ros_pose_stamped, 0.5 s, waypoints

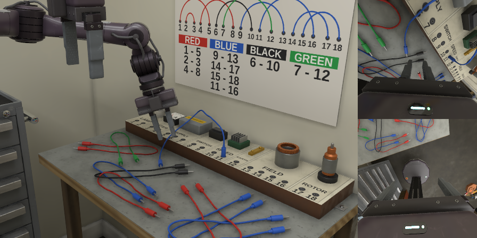R 303 -52 379, 0 0 -100, 0 -100 0, 110. L 608 211 98, 14 -31 -94, 82 -50 28, 27. Base. Camera 106 -675 512, 49 80 -34, 85 -52 0
right_pose: {position: {x: 0.3031, y: -0.0518, z: 0.3792}, orientation: {x: 1.000, y: 0.000, z: 0.000, w: 0.001}}
right_gripper: {position: 0.1100}
left_pose: {position: {x: 0.6083, y: 0.2115, z: 0.0980}, orientation: {x: 0.866, y: 0.470, z: -0.012, w: 0.170}}
left_gripper: {position: 0.0272}
base: {forward: 0.0000, left: 0.0000, turn_left: 0.000}

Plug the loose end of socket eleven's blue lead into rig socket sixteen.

right_pose: {position: {x: 0.3035, y: -0.0523, z: 0.3789}, orientation: {x: 1.000, y: 0.000, z: -0.001, w: 0.000}}
left_pose: {position: {x: 0.5957, y: 0.2292, z: 0.0480}, orientation: {x: 0.795, y: 0.576, z: -0.154, w: 0.110}}
